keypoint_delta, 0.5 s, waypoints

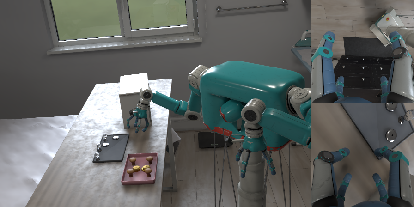R -214 995 1899, -37 92 -11, -12 6 99, 71, tips 0 -42 123, 41 0 123, 0 43 123, -43 0 123. L 273 791 1140, 2 100 -1, -69 2 73, 126, tips 0 73 123, 73 0 123, 0 -73 123, -73 0 123. Base. Camera 1065, -4 41 91, 99 11 0

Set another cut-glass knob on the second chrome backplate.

R338484482578525536534508499t500506500i493500500m500492500r509500500 L500500500500500500500500500t500500500 B500500500
